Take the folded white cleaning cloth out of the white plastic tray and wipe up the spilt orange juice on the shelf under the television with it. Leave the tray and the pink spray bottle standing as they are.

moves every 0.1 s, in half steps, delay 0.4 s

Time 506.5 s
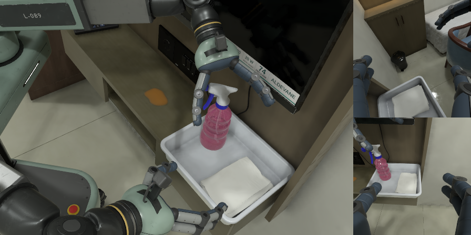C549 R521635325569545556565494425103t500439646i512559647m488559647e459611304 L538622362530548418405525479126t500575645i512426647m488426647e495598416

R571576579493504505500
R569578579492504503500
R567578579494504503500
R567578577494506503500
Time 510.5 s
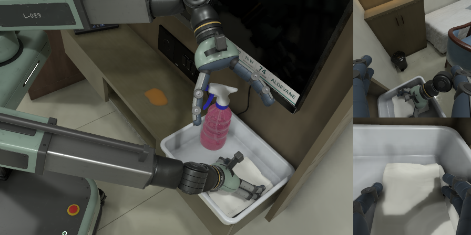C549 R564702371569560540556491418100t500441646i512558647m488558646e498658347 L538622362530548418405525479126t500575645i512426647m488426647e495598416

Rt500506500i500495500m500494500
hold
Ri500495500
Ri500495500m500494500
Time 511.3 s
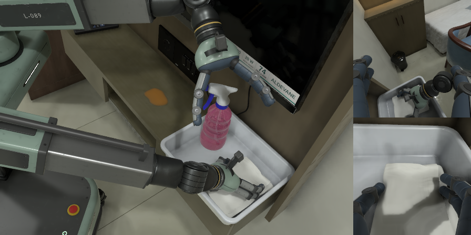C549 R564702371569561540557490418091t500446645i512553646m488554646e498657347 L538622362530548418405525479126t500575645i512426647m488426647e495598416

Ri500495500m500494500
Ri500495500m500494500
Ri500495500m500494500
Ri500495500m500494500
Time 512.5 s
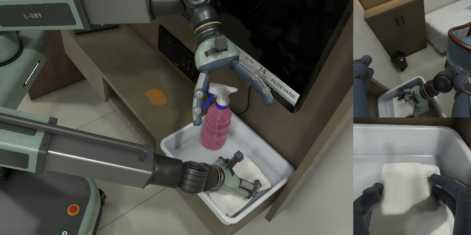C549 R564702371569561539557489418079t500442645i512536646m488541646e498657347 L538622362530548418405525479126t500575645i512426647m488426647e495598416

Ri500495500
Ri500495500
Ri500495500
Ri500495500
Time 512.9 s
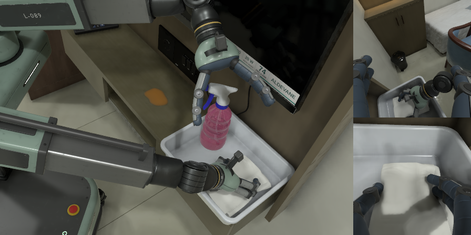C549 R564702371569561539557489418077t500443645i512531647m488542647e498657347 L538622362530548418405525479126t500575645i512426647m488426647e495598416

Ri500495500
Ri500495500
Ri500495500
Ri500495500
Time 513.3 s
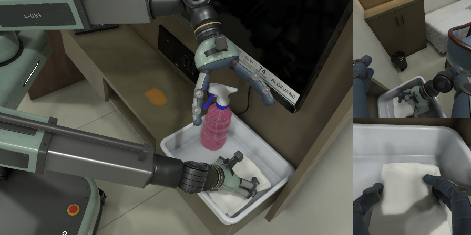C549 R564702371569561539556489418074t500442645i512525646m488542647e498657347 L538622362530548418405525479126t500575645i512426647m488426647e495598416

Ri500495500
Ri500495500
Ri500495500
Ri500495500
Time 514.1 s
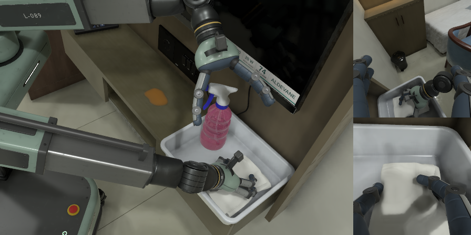C549 R564702371569561539556489418068t500442645i512514647m488542647e498657347 L538622362530548418405525479126t500575645i512426647m488426647e495598416

Ri500495500
Ri500495500
Ri500495500
Rt500512501i500497499m500497500
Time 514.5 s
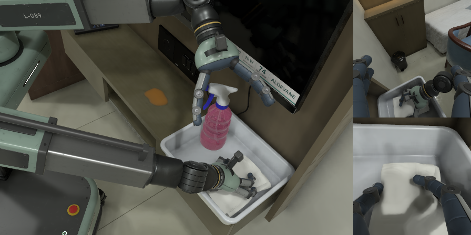C549 R564702371569561539556489418066t500442645i512508647m488542647e498657347 L538622362530548418405525479126t500575645i512426647m488426647e495598416

Rt500523500i500491495m500488499
Rt500532497i500485491m500480497
Rt500530495i500483491m500477496
Rt500524494i500486494m500478495
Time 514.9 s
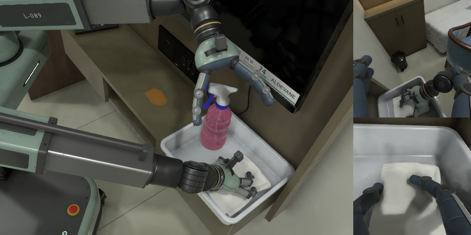C549 R564702371569561539556489418063t500443645i512503647m488542647e498657347 L538622362530548418405525479126t500575645i512426647m488426647e495598416

Rt500519495m500481496
Rt500517495m500486497
Rt500517494m500488497
Rt500517494m500491498
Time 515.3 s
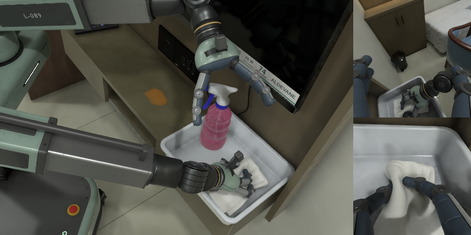C549 R564702371569561539556489418018t500473643i512491641m488524644e498657347 L538622362530548418405525479126t500575645i512426647m488426647e495598416

Rt500518493
Ri500489493m500493498
hold
hold
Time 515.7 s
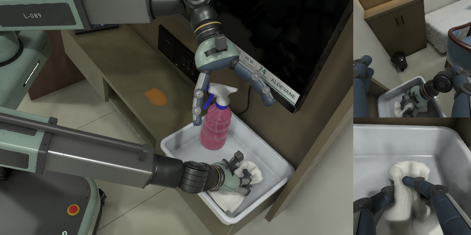C549 R564702371569561539556489418009t500476643i512493643m488512642e498657347 L538622362530548418405525479126t500575645i512426647m488426647e495598416

hold
hold
hold
hold
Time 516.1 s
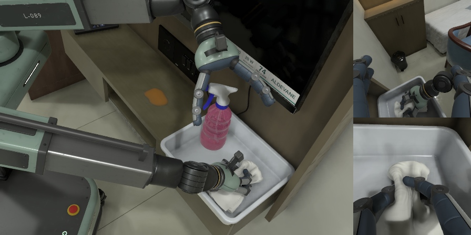C549 R564702371569561539556489418008t500477643i512493643m488511643e498657347 L538622362530548418405525479126t500575645i512426647m488426647e495598416

hold
hold
hold
hold
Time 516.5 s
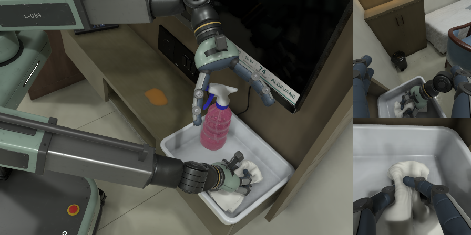C549 R564702371569561539556489418008t500477643i512493643m488511643e498657347 L538622362530548418405525479126t500575645i512426647m488426647e495598416

R500492502500498500500
R500480500
R498458500502496498500
R496438499504494497500
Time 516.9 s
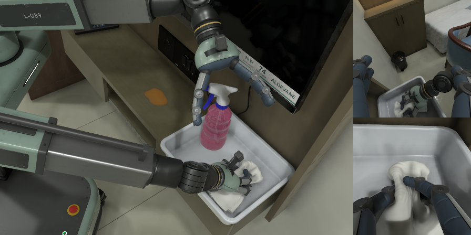C549 R564702371569561540556489418008t500477643i512493643m488511643e498657347 L538622362530548418405525479126t500575645i512426647m488426647e495598416

R491416497503490495500m500494498
R487404496505486495500
R483408495505484493500t500518493
R479424494505486493500
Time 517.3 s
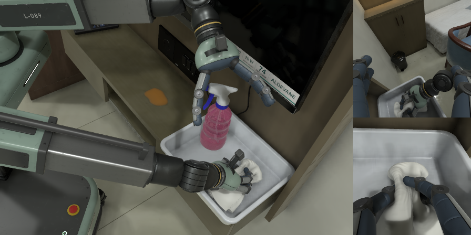C549 R564698371569560541558489419007t500477643i512493643m488510642e498653346 L538622362530548418405525479126t500575645i512426647m488426647e495598416

R481446495503488495500
R486466499502492498500
R492482499
hold
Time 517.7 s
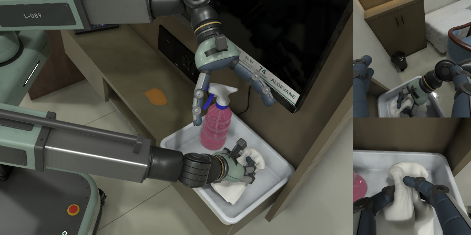C549 R562682371567557548563489423007t500477643i512493643m488509643e496642342 L538622362530548418405525479126t500575645i512426647m488426647e495598416

hold
hold
R498498500
R494492499502496498500
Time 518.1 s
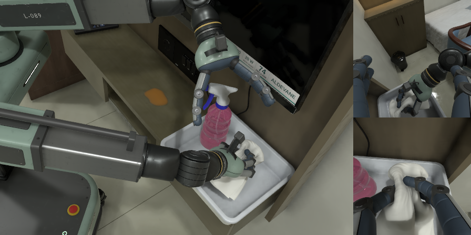C549 R559677370566555551567489426007t500478643i512494643m488509643e494639341 L538622362530548418405525479126t500575645i512426647m488426647e495598416

R486486499502494498500
R469476495504488497500
R449472497503482495500
R423476500505476495500
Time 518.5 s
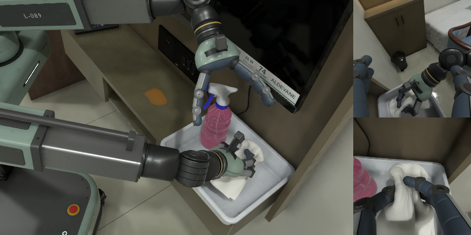C549 R559676370566555551567489426007t500478643i512494643m488509643e494639341 L538622362530548418405525479126t500575645i512426647m488426647e495598416

R399484504505470495500
R380496513505468495500
R372504525503468495500
R373508541504468497500
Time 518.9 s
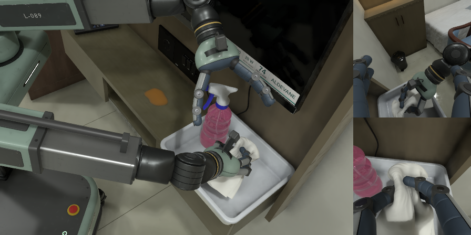C549 R553673370563553557572489432007t500478643i512494643m488509643e489637337 L538622362530548418405525479126t500575645i512426647m488426647e495598416

R378508556502470500500
R389504575500472502500
R398500587498476502500
R412494601496478503500
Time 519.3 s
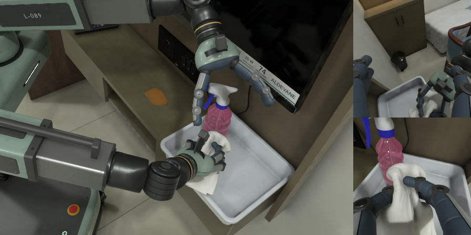C549 R532672373553549569583488445007t500478643i512494643m488509643e474638335 L538622362530548418405525479126t500575645i512426647m488426647e495598416

R424490611496482503500
R441490622496484503500
R452490629496488503500
R467496632494490503500
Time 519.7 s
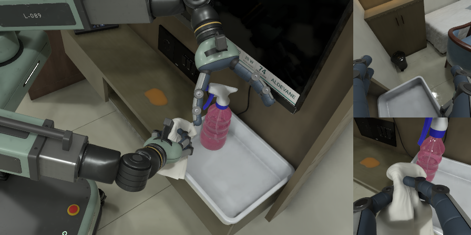C549 R513673386541550577591488459007t500478643i512494643m488509642e462638343 L538622362530548418405525479126t500575645i512426647m488426647e495598416

R477502634494494503500
R489514634494496503500
R499526632
R506546625496502501500
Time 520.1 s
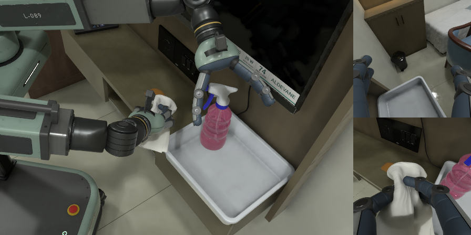C549 R502672408533552578594489468007t500478643i512494643m488509642e457635360 L538622362530548418405525479126t500575645i512426647m488426647e495598416

R511564616496504501500
R513588595494506501500
R513602575496508503500
R509602549496508503500
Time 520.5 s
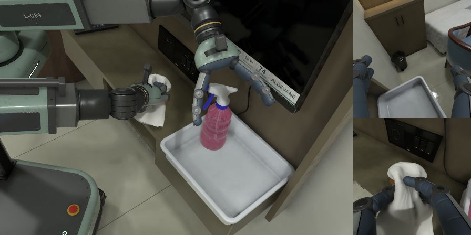C549 R500675431531555577595489470007t500478643i512494643m488509642e459638378 L538622362530548418405525479126t500575645i512426647m488426647e495598416

R505592530498506500500
R502570512498504500500
R501548504
R500524500
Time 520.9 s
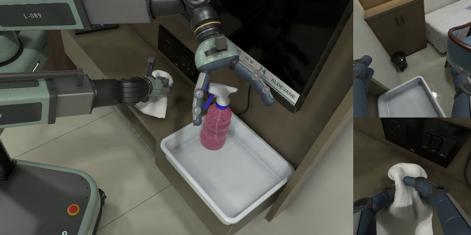C549 R503691447533558575594490467007t500478643i512494643m488509642e461650392 L538622362530548418405525479126t500575645i512426647m488426647e495598416

hold
hold
hold
R494504509
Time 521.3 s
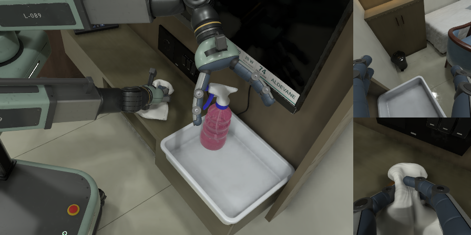C549 R503702450535558573593490464006t500478643i512494643m488509642e462658394 L538622362530548418405525479126t500575645i512426647m488426647e495598416

R484504523
R466502547
R451502566500498500500
R444502573500496500500
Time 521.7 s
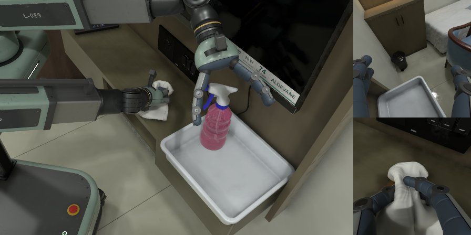C549 R503703450535558573593489464006t500478643i512494643m488509642e461658395 L538622362530548418405525479126t500575645i512426647m488426647e495598416

R449502564
R460502536500496502500
R474502503
R500502464
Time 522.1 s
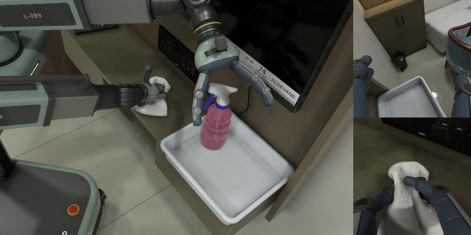C549 R498703458535558573593489465007t500478643i512494643m488510642e456658402 L538622362530548418405525479126t500575645i512426647m488426647e495598416

R524502431
R549502408
R565502399
R576502401
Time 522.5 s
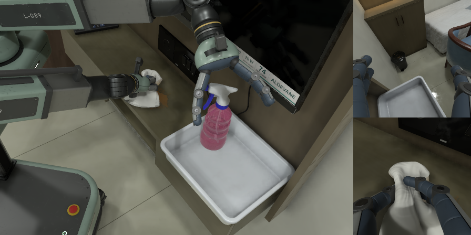C549 R492703463534558574593489466007t500478643i512494643m488511643e452658403 L538622362530548418405525479126t500575645i512426647m488426647e495598416

R579502409
R573502432498502500500
R562502462
R537502503
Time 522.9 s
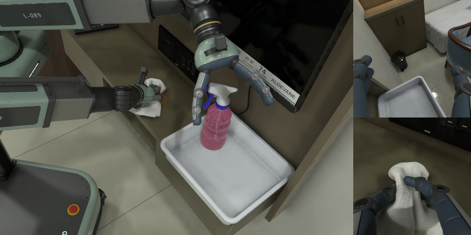C549 R499703449533558574594490466006t500478643i512494643m488508642e460658391 L538622362530548418405525479126t500575645i512426647m488426647e495598416

R511502541
R479502573
R452502594500498500500
R433502601
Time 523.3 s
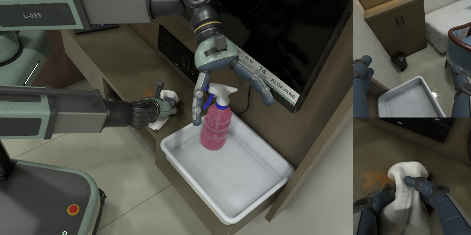C549 R511703439533559574593490466006t500478643i512494643m488508642e469658385 L538622362530548418405525479126t500575645i512426647m488426647e495598416

R425502601500496500500
R420502587
R425502570
R439502533
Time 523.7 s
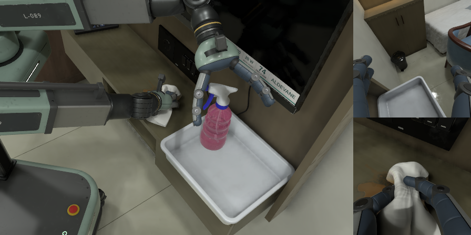C549 R507703450534559574593489466007t500478643i512494643m488510642e465658397 L538622362530548418405525480126t500575645i512426647m488426647e495598416

R459502497
R492502455
R521502425
R548502404
